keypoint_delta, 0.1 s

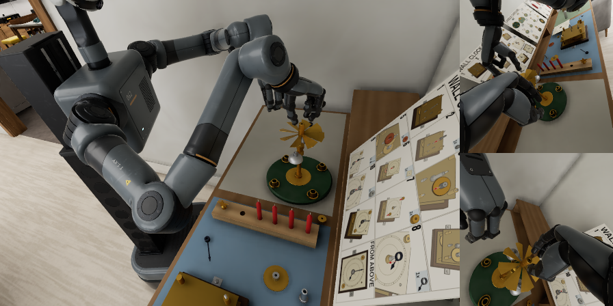R 137 374 535, 3 100 1, 92 -3 39, 24, tips 17 26 124, 25 66 125, 6 68 125, -13 42 59. L 68 404 665, 1 100 -2, -28 2 96, 12, tips 17 -34 122, 25 -62 124, 6 -63 124, -13 -40 66. Base. Camera 629, -9 66 75, 99 14 0

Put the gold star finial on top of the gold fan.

R506483455495500491500501506t500497500i500504500m500503500r500499505 L463517470503501504497501494t500504501i500499501m500501500r500500500 B500500500
